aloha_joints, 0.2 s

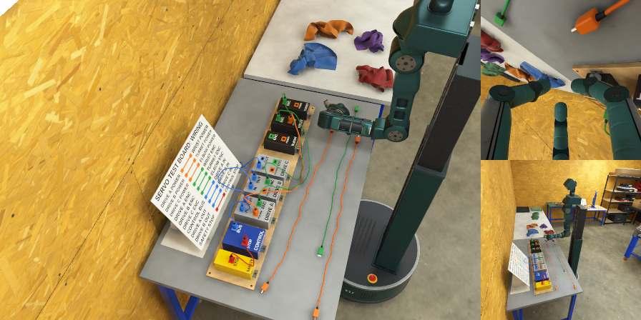R joints -8 -13 104 -60 -112 -15, 333 -159 106, 41 -67 -62, 86 51 1, 32, tips 0 -24 152, 21 12 152, -21 12 152. Torso joints 806. Base. Camera 5 1258 1556, 31 -54 -78, -90 -44 -5
[-0.146, -0.221, 1.808, -1.040, -1.947, -0.267, 0.22, 0.000, -0.024, 0.152, 0.021, 0.012, 0.152, -0.021, 0.012, 0.152, 0.806, 0.000, 0.000, 0.000]

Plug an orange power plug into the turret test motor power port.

[-0.215, -0.228, 1.754, -1.149, -1.945, -0.448, 0.22, 0.000, -0.024, 0.152, 0.021, 0.012, 0.152, -0.021, 0.012, 0.152, 0.806, 0.000, 0.000, 0.000]
